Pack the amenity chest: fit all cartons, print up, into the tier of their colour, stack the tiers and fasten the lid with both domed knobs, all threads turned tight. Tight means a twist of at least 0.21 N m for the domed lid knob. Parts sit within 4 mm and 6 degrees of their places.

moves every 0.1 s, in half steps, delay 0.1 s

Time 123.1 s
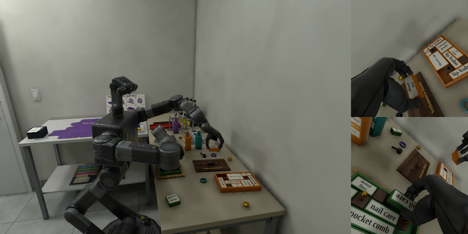C519 R502664519500600500598500519024t515526624i523566625m507565625r490542556l478542551e494612437 L559636508500600500400500492053t515487624i524419625m506419625r490457556l478458551e505586580

R498498499
hold
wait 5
R497498498500498500500
R497500498501496498500
R497504498
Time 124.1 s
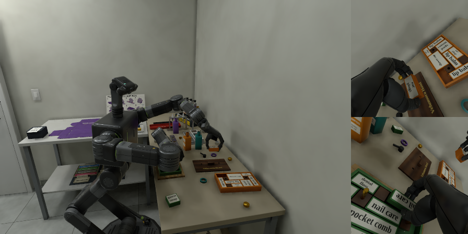C519 R501666519500600500598500519024t515526624i523566625m507565625r490542556l478542551e494613437 L559636508500600500400500492053t515487624i524419625m506419625r490457556l478458551e505586580

R497510498
R498512499
R500512500
R499512502
R496510502
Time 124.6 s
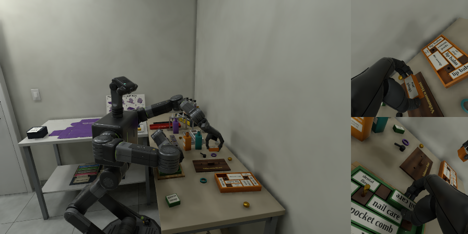C519 R501668519501600500598499521024t515526624i523566625m507565625r490542556l478542551e493615436 L559636508500600500400500492053t515487624i524419625m506419625r490457556l478458551e505586580

R496506502
hold
Lt499488499m501507499
hold
hold
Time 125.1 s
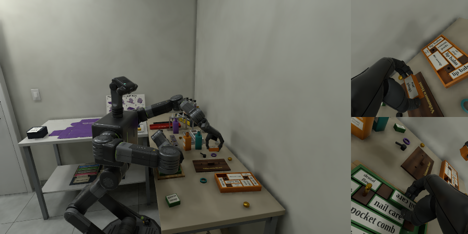C519 R501670519501600500598499521024t515526624i523565625m507565625r490542556l478542551e493616437 L559636508500600500400500492053t515487624i524419625m506419625r490457556l478458551e505586580

Rt500505499i500498499m500497499
Rt500501500i500500501m500499500
Rt500499500i500501500m500501500
Rt500499500i500502500m500502500
Rt500498500i500503500m500502500
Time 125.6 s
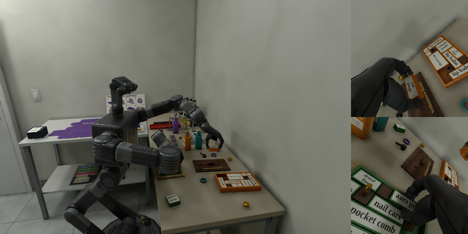C519 R501670519501600500598499521026t515525624i523566626m507566625r490542556l478542551e493616437 L559636508500600500400500492053t514488624i524419625m507419625r490457556l478458551e505586580

Rt500497500i500503500m500503500 Lt502488499m499507498
Rt500495500i500507500m500508500r500500503l500499503
Rt500497500i500507500m500508500r500499504
Rm500505500r500497504l501498506
R498498499i500501500m500501500r500499505
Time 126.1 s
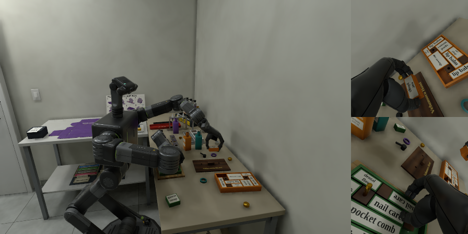C519 R501670519501600500598499521038t515520624i523573625m507573625r490542559l478541553e493616437 L559636508500600500400500492053t515488624i524419625m506419625r490457556l478458551e505586580

R498482499i500499500m500499500r500500504l500500503
R498454499r500501503l500500502
R498446499r500500502l500500502e501464498
R498466499r500500502
hold
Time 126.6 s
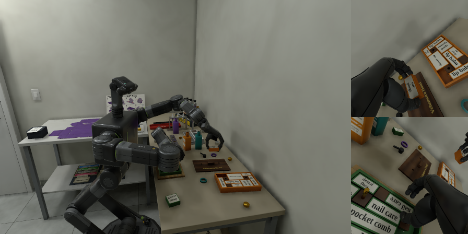C519 R501665519501600500598499521039t515520624i523574625m507574625r490541564l478540558e494612437 L559636508500600500400500492053t515488624i524419625m506419625r490457556l478458551e505586580

Rr500500501
hold
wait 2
L496496500
L494496499
hold
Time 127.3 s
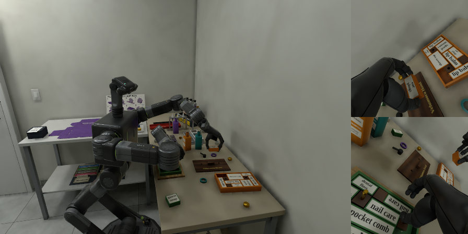C519 R501663519501600500598499521039t515520624i523573625m507574625r490541566l478539559e494611436 L559636508500600500400500492053t515488624i524419625m506419625r490457556l478458551e505586580

hold
R497498501 L498498499
hold
R497492498t500497500i500503500m500503500 L499502497
R498454492t500492500i500509500m500508500 L506520485
R498418480500498500500t500486500i500514500m500513500 L515544470
R497422445500496500500m500511500 L524570454
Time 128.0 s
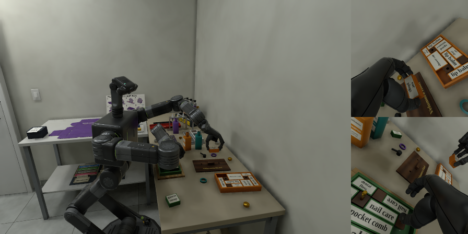C519 R501660519501600500598499521045t515517624i523577625m507577625r490541566l478539559e494610436 L559638507500600500400500492053t515488624i524419625m506419625r490457556l478458551e505587579

R494456406500494500500 L529586445
R491484384500492500500e443496372 L532590442500502500500e510552432
R492494379500492500500e425500366 L530588441
R491498381499492502500 L525572452
R491498381499492502500 L517556466
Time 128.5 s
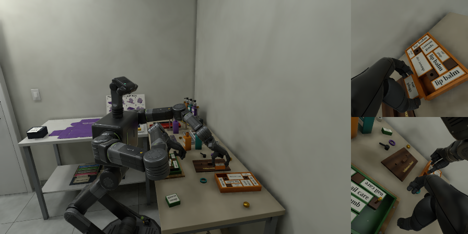C519 R500649494501600500596499526067t515506624i523588625m507588625r490541566l478539559e483605412 L567660492499600500400499493053t515488624i524419625m506419625r490457556l478458551e508599564

R491500384500492500500 L509526484
R493504385500492500500
R493518389499492502500 L499498502
R492534394497494501500e365518430
R493550396498494499500e367516450
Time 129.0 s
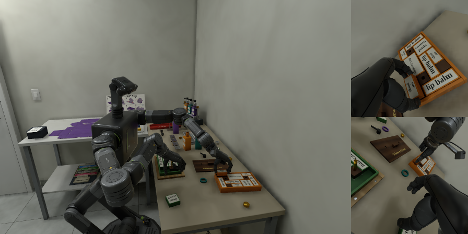C519 R499652465500600501594500533067t515506624i523588625m507588625r490541566l478539559e453609384 L569666489500600500400500493053t515488624i524419625m506419625r490457556l478458551e508604558

R494556404500492500500
R495550421
R496540440500496500500
R498522468498498499500
hold
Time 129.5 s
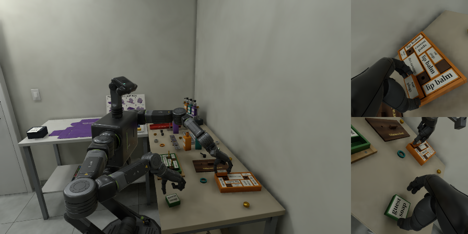C519 R498663446500600501593500537067t515506624i523588625m507588625r490541566l478539559e426612375 L569666489500600500400500493053t515488624i524419625m506419625r490457556l478458551e508604558

R499498502
hold
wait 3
R500498504 L498496503
L500496504
hold
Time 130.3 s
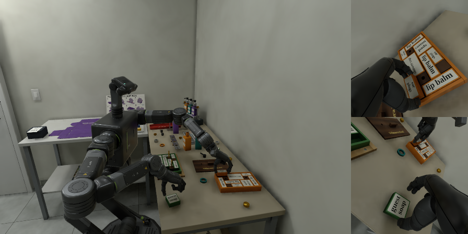C519 R498664444500600500593500538067t515506624i523588625m507588625r490541566l478539559e424612375 L569666489500600500400500493053t515488624i524419625m506419625r490457556l478458551e508604558

L499498502
hold
hold
R498514503 L499498502498502499500
R498530503 L499500502498504496500
R498540503 L498504503
